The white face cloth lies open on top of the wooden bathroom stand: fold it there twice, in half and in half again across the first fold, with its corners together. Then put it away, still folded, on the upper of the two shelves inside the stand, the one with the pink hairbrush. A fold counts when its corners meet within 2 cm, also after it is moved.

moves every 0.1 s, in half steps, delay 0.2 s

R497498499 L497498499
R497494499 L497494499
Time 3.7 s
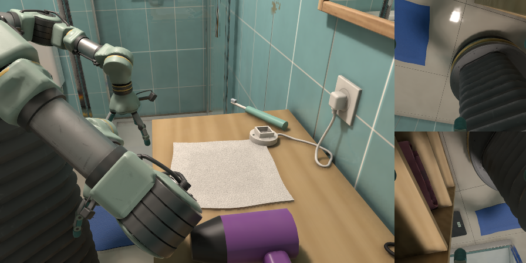C531 R445643388500600500421500561142t500418647i571541647m429541647e484579329 L441633473500600500579500439142t500582647i571459647m429459647e380554501

R497484499e501486502 L497484499e502486499
R498468501e501470502 L498468501e502472499
R498450501e501452502 L498450501e502454499
R498434501e503440503 L498434501e500440500
R497428499e503436503 L497428499e501434502
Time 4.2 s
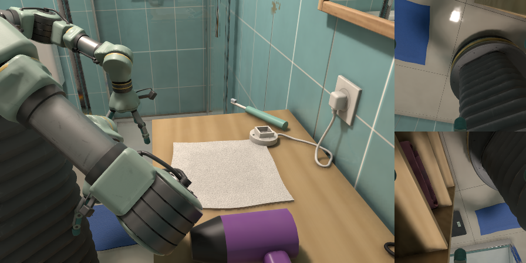C531 R445639388500600500421500561142t500418647i571541647m429541647e484575329 L441629473500600500579500439142t500582647i571459647m429459647e380551501

R497430499e503438503 L497430499e502436499
R497436499e503440503 L497436499e502440499
R497438499e502442504 L497438499e502444499
R497442499e501444502 L497442499e501446497
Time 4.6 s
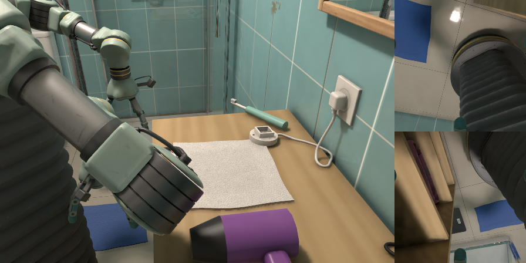C531 R445629388500600500421500561142t500418647i571541647m429541647e484566330 L441619473500600500579500439142t500582647i571459647m429459647e380541501

R497444499e501444502 L497442499e501446497
R498444501e498444501 L497444499e501446497
R497440499e501442502 L497440499e501442497
R498440501e501442502 L497442499e501444497
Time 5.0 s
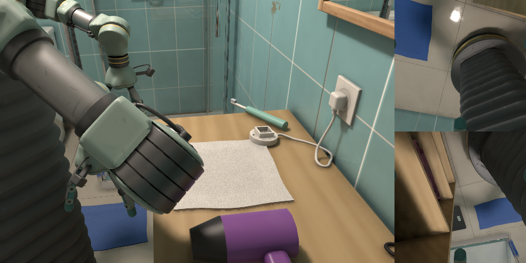C531 R445620387500600500421500561142t500418647i571541647m429541647e484557330 L441610473500600500579500439142t500582647i571459647m429459647e380532501

R497442499e501442502 L497442499e501444497
R497446499e498444501 L496446500e501448497
R497456499e496448500 L496456500e500454496
R497470499e496464500 L496470500
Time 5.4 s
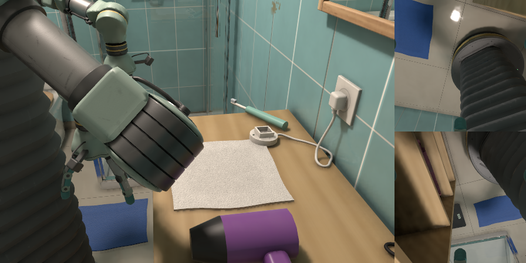C531 R445611387500600500421500561142t500418647i571541647m429541647e484548330 L441601473500600500579500439142t500582647i571459647m429459647e380523501

hold
L497494499
hold
R498496501
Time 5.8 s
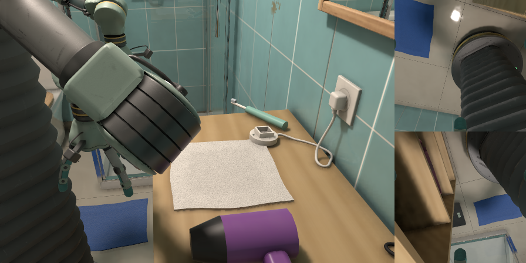C531 R445608387500600500421500561142t500418647i571541647m429541647e484544329 L441598473500600500579500439142t500582647i571459647m429459647e380519501

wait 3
L497496499
L500496496497500499500
L501496487495502498500
L503496477490504498500e505500496
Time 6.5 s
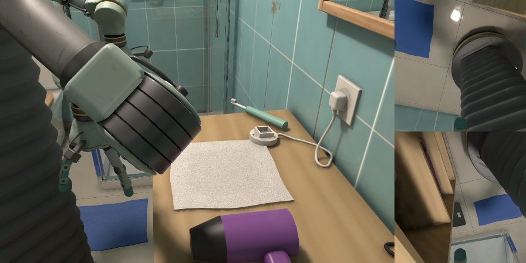C531 R445608388500600500421500561142t500418647i571541647m429541647e484544329 L441598473500600500579500439142t500582647i571459647m429459647e380519501

L505496465487508495500e507496497
L509496455482510495500e508498494
L512494442477510492500e510498493
L514492433473510492500e510498493
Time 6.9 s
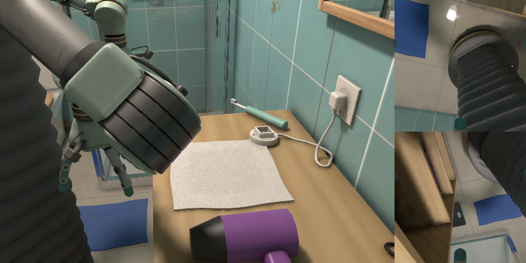C531 R445608388500600500421500561142t500418647i571541647m429541647e484544329 L442598469501600495577496437142t500582647i571459647m429459647e380519501

L517488423469510489500e512500493
L519484413467512488500e511502491
L520478404461510486500e513502490
L523472396458510483500e515500489
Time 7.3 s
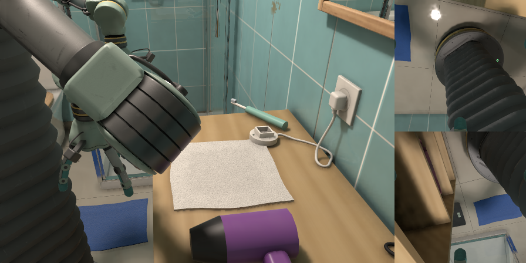C531 R445608388500600500421500561142t500418647i571541647m429541647e484544329 L445597458505598481573484434142t500582647i571459647m429459647e382519500

L527464390453508483500e515498489
L531456386453504481500e516502487
L535448385450500480500e518500486
L538440386447496479500e518500486
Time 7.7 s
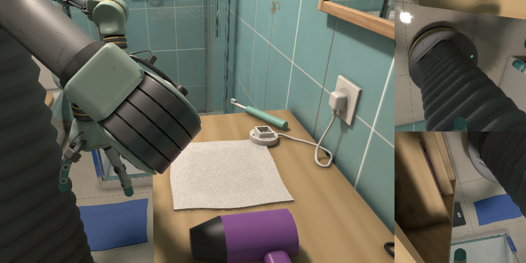C531 R445608388500600500421500561142t500418647i571541647m429541647e484544329 L449593442511591459568464436142t500582647i571459647m429459647e384519498

L543432388447492477500e518500486
L549426396447488477500e518500486
L555420404447482477500e521502482
L559418415447476479500e519500483
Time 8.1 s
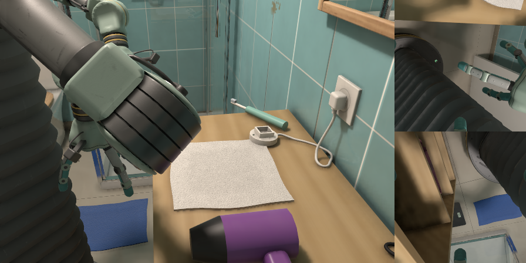C531 R445608388500600500421500561142t500418647i571541647m429541647e484544329 L457582421522572434563438453142t500582647i571459647m429459647e387518496

L565416428450470480500e519500483
L569420442453464483500e517500484
L573426457457458486500e520504480
L575436472463452490500e518504481
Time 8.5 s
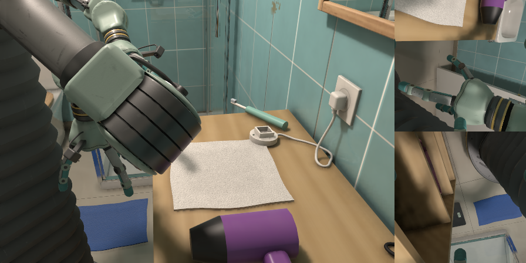C531 R445608388500600500421500561142t500418647i571541647m429541647e484544329 L466571410536552423561424477142t500582647i571459647m429459647e390517493

L576448489467448495500e518502481
L575460502473446499500
L571476517479444502500e519502479
L565492529485442506500e519502479
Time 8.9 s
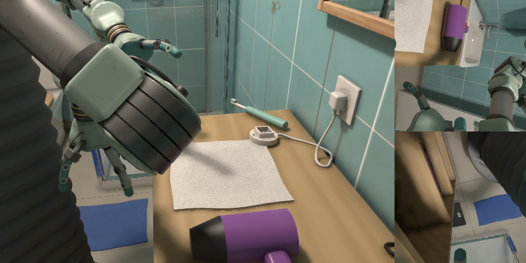C531 R445608388500600500421500561142t500418647i571541647m429541647e484544329 L480560406560533427558419511142t500582647i571459647m429459647e393517490

L555510537492440512500e517502479
L543526544496442517500e519500479
L530538550503444523500e521498478
L519550553507446527500e519498479
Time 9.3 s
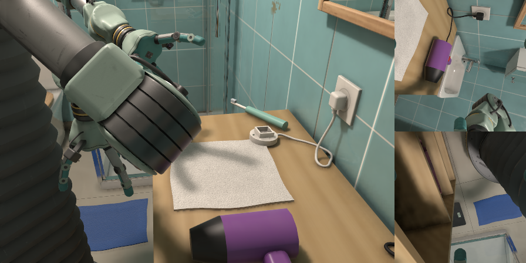C531 R445608388500600500421500561142t500418647i571541647m429541647e484544329 L490560410576532444555423531142t500582647i571459647m429459647e396517487

L505558557514450531500e521496478
L493564553516454532500e519498479
L487552549524460531500e515502480
L483534542532470528500e512508482
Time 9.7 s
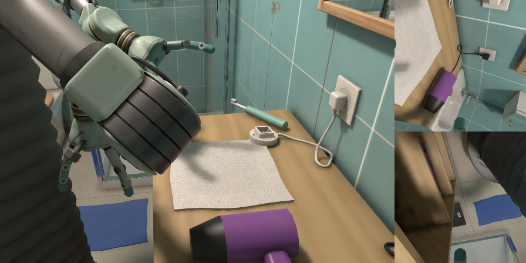C531 R445608388500600500421500561142t500418647i571541647m429541647e484544329 L493568419584545468555429544142t500582647i571459647m429459647e398517485

L480520535535480526500e513512479
L474514526536488528500e508512483
L468514521535494531500e506514484
L461514515534500533500e506514484
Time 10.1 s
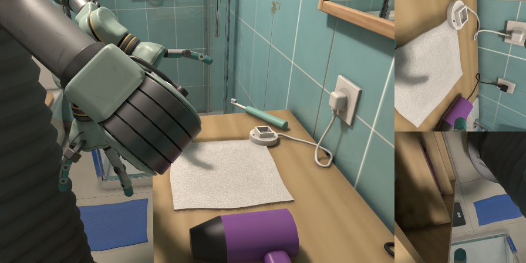C531 R445608388500600500421500561142t500418647i571541647m429541647e484544329 L491575426579560489558431543142t500582647i571459647m429459647e400518482

L458512509530504535500e506514484
L457510506527508532500e505512487
L458508503524510531500e505512487
L461506500521514528500e502510490
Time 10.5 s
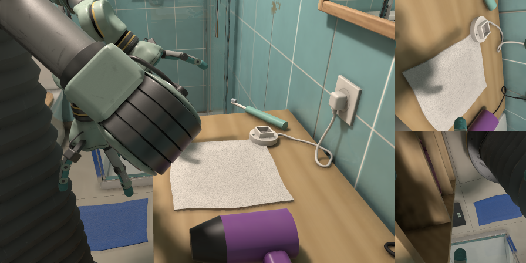C531 R445608388500600500421500561142t500418647i571541647m429541647e484544329 L486578429568573501570435531142t500582647i571459647m429459647e400520480

L464502498517516525500e504508489
L470498496514516522500e503506492
L474496496510516518500e503506492
L481496495508512514500e501508493
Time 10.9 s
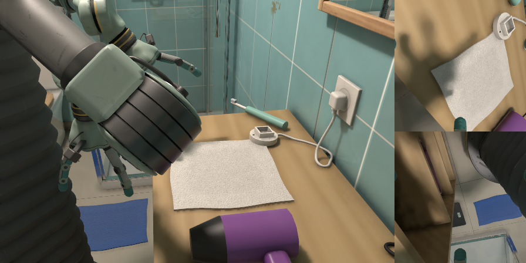C531 R445608388500600500421500561142t500418647i571541647m429541647e484544330 L480579430557582506580444519142t500582647i571459647m429459647e401522479

L486496497505510511500
L488498498
hold
hold
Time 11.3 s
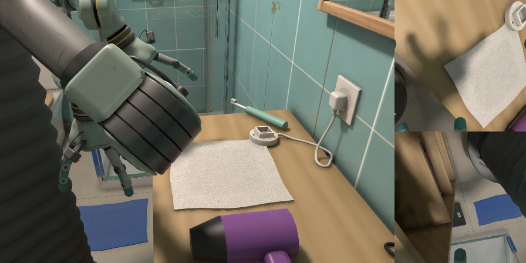C531 R445608388500600500421500561142t500418647i571541647m429541647e484544329 L477579429550586506586449511142t500582647i571459647m429459647e401522478

hold
L497496499
hold
hold
L495494498
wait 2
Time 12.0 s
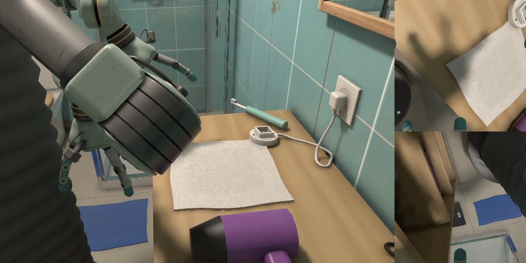C531 R445608388500600500421500561142t500418647i571541647m429541647e484544329 L477579429549587505586450510142t500582647i571459647m429459647e401522478

hold
R500496500501498502500t500501500i499500500m501500500 Lt500499500i499500500m501500500
R512482502498492512500t500509500i492496500m508496500 L497496499502500499500t500491500i492505500m508505500
R528466505497482523500t500512500i490494500m510494500 Lt500488500i490506500m510506500
R554442505499468533500t500511500i491494500m509494500 L497496499t500489500i490506500m510506500
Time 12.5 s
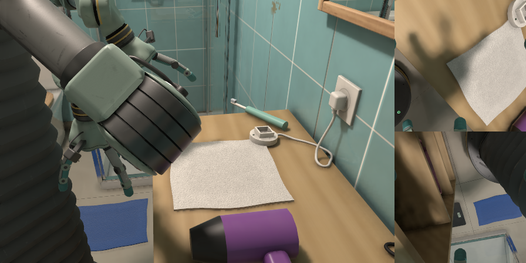C531 R445608388499600500421499561142t500419647i570540647m430540647e484543329 L476579429549587505586450510142t500581647i570459647m430459647e401522478

R573424503500456535500t500507499i491495499m509495499 Lt500492500i491505500m509505500
R592414495504446524500t500506500i491495500m509495500 Lt500494500i490505500m510505500
R600412485508440509500t500505500i491495500m509495500 Lt500495500i490505500m509505500
R608420473510438493500t500506500i490494500m510494500 Lt500495500i491506500m509506500
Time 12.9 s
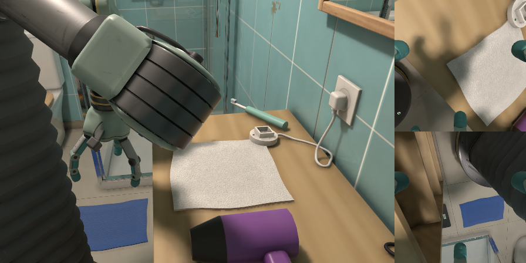C531 R453600388484599497413487547115t500433647i556533647m444533647e492527326 L476579429550587506586450510116t500567647i557467647m443467647e401522478

R613430464512438482500t500507500i490494500m510494500 Lt500493500i491506500m509506500
R616444456510440472500t500508500i490494500m510494500 Lt500492500i490506500m510506500
R621456452510442467500t500508500i490494500m510494500 Lt500492500i490506500m510505500
R622464449510444463500t500508500i490494500m510494500 Lt500492500i490506500m510506500
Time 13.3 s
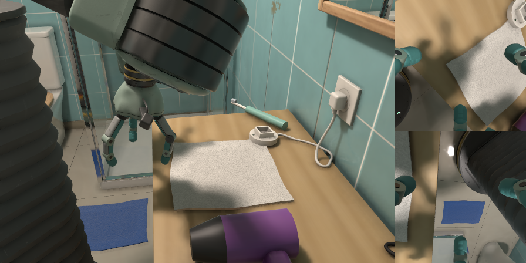C531 R470588384487599498402487516092t500441647i545526647m455526647e494510318 L476579429550587506586450510093t500559647i545474647m455474647e401522478

R622468449509446461500t500508500i491495500m509495500 Lt500492500i491505500m510505500
R609472455506452465500t500509500i495497500m505497500 Lt500492500i495503500m505503500
R591476463504460470500t500512500i497498500m503498500 Lt500489500i496502500m504502500
R559484475502472480500t500504500 Li499501500m501501500
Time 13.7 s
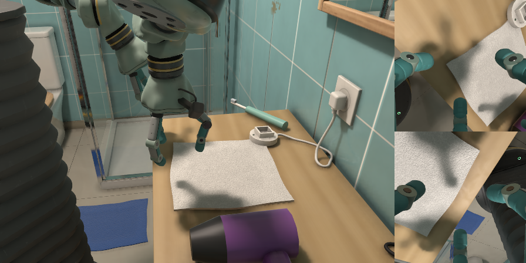C531 R490583377506600502401506487068t500452647i534519647m466519647e491494311 L476579429550587506586450510068t500549647i534481647m466480647e401522478

Rt500508498i487492496m513492496 Lt500491498i487507496m513508496
R510494493t500504500i499500500m501500500 Lt500497500i499500500m501501500
Rt500508499i493496498m507496498 Lt500498500
Rt500501500i505503501m495503501
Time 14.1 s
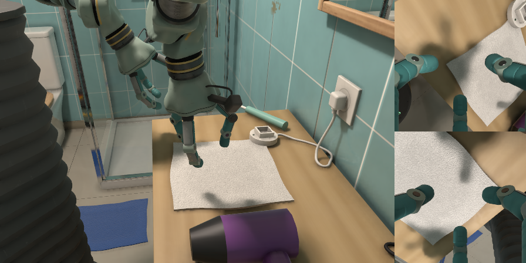C531 R500581373516599505405517472050t500462646i526515645m474515645e490488309 L476579429550587506586450510050t500537646i526485645m474485645e401522478

Rt500500501 Lt500499500
Ri505503501m495503501 Lm499499500
hold
R496496500
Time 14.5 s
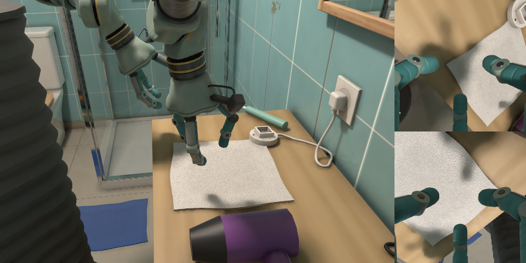C531 R500581373516599505406517472053t500464647i529517646m471517646e490487309 L476579429550587506586450510055t500536647i531482647m470483647e401522478

R494496501
hold
hold
R496496500
hold
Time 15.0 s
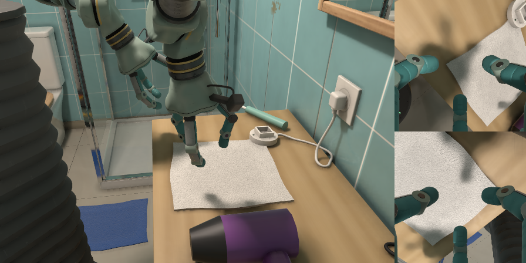C531 R500581373516599505406517472055t500464647i531518646m469518646e490487309 L476579429550587506586450510056t500536647i531482647m469482647e401522478

hold
R507502521501498493500 L502504495501504497500
R518508547503494488500 L508510488499510494500
R533514577506490480500 L517520479500516491500
R544520601509488474500 L524526474500522489500
R551524613511486471500 L529530470501524487500
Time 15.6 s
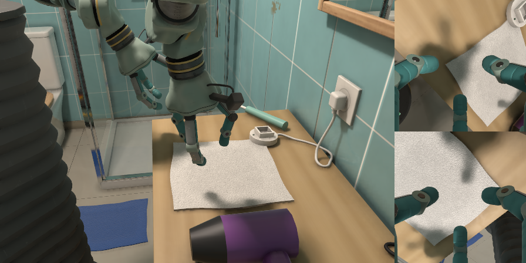C531 R502581376520598506407521470055t500464647i531518646m469518646e491494311 L477580428551586505586449507056t500536647i531482647m469482647e401524478

R552524621512486468500 L529532470501526487500
R552524621512486468500 L529532470500526485500
R552526619514486468500 L527532471498526486500
R556530613514486468500 L529536470497526484500
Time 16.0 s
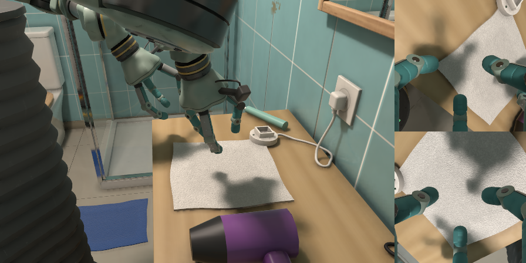C531 R510585393533594513413535465055t500464647i531518646m469518646e494512320 L482585423556583498582443497056t500536647i531482647m469482647e401528475

R559536605515484465500 L528542468497528484500
R562544587519484463500 L529552466497532482500
R563550571521484463500 L531558465497534482500
R556552550520484465500 L526558469497532482500
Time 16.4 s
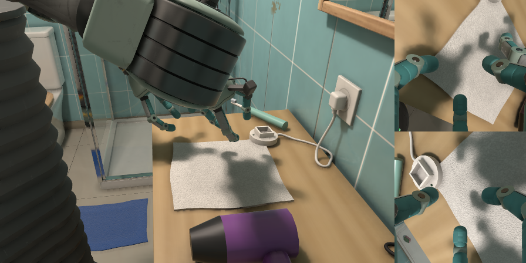C531 R520590411547585523423552462055t500464647i531518646m469518646e494527330 L487591419562578489576437486056t500536647i531482647m469482647e400533472

R547546534516486471500 L522548475495528485500
R530530520511490480500 L513532484
L505514491498510494500
hold
